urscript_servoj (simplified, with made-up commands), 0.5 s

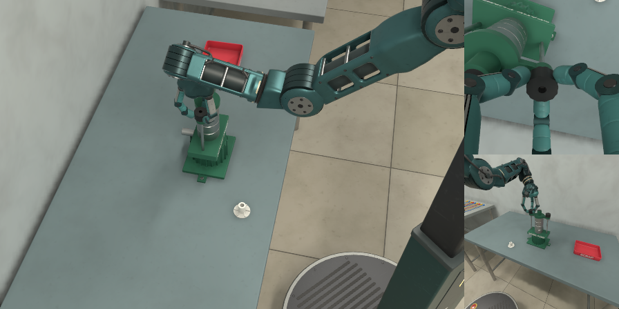R joints -41 37 66 -41 -108 -89, 486 265 251, 0 0 -100, -48 88 0, 28, tips 0 -22 151, 20 11 152, -20 11 152. Torso joints 834. Base. Camera -356 781 1363, 49 -36 -79, -59 -81 0
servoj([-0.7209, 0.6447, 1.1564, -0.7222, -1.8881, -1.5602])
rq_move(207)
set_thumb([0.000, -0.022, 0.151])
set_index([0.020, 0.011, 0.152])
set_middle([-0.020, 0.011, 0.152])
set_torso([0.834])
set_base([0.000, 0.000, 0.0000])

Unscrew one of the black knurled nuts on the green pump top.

servoj([-0.6696, 0.4271, 1.5506, -0.4185, -1.4156, -2.5238])
rq_move(238)
set_thumb([0.000, 0.008, 0.134])
set_index([-0.018, -0.011, 0.122])
set_middle([0.017, -0.010, 0.123])
set_base([0.000, 0.000, 0.0002])
